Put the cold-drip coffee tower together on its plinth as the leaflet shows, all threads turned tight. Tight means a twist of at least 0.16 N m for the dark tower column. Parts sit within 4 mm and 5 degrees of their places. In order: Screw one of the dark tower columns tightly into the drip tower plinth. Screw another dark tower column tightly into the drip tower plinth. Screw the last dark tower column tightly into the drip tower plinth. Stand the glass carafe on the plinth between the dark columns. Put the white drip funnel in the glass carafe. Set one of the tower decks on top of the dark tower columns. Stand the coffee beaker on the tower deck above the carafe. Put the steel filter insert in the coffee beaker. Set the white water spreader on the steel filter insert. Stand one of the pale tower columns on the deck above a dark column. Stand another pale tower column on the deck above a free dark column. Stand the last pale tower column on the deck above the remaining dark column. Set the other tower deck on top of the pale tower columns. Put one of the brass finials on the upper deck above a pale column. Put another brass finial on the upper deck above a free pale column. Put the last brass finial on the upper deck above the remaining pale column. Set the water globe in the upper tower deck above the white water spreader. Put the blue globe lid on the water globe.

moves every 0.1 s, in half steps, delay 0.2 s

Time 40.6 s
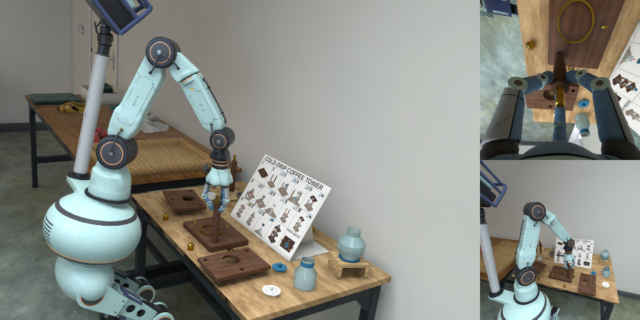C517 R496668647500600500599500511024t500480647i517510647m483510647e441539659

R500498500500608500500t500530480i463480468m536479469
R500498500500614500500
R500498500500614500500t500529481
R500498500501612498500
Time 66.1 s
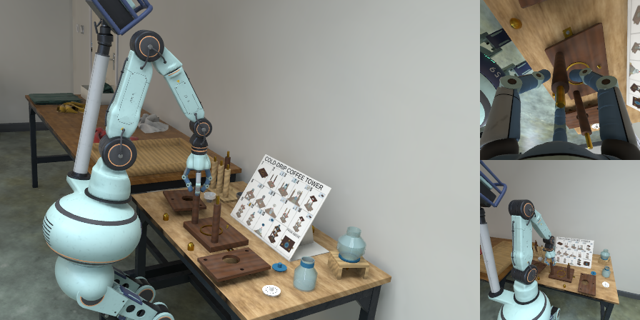C517 R475668682500600500596500471035t500475646i522512646m478513646e426535664

R500500500500382500500
R500500500500382500500
R500500500498382499500
R500500500498380499500
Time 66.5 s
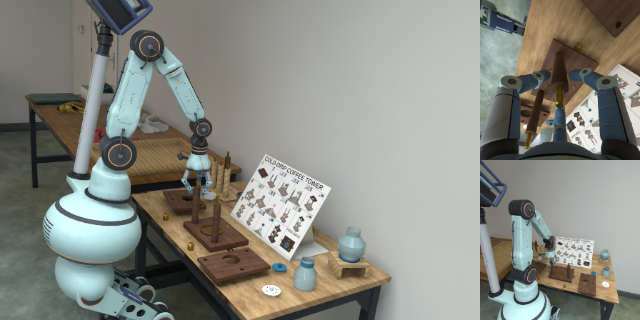C517 R475668682500600501583499556035t500475646i522512646m477513646e426535664

R500500500498382499500
R500500500498382499500
R500500500498382499500
R500500500498380499500
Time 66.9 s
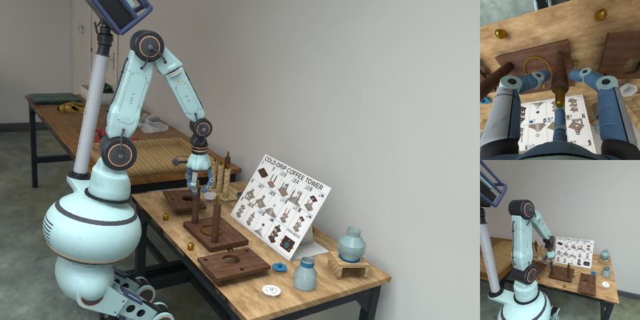C517 R475668682500600500508500600035t500475646i522512646m477513646e426535664

R500500500498382499500
R500500500500384500500
R500500500500382500500
R500500500498382499500
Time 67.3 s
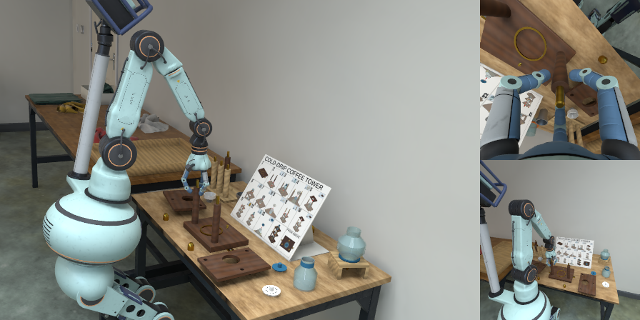C517 R475668682500600500427500568035t500475646i522512646m477513646e426535664

R500500500498390499500
R500500500500430500500
hold
hold
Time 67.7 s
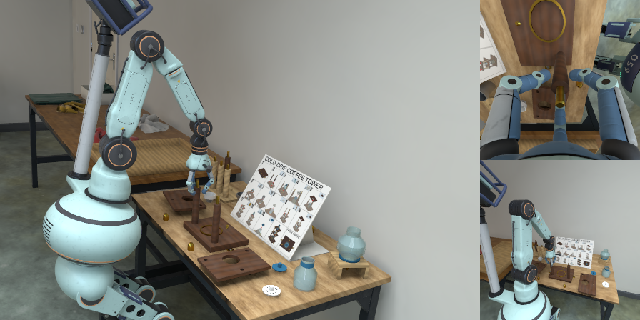C517 R475668682500600500400500493035t500475646i522512646m477513646e426535664

hold
R500500500498498499500t500511500i491495500m509494500
R500500500498496499500
R500500500500500500500t500507500i491495500m509494500
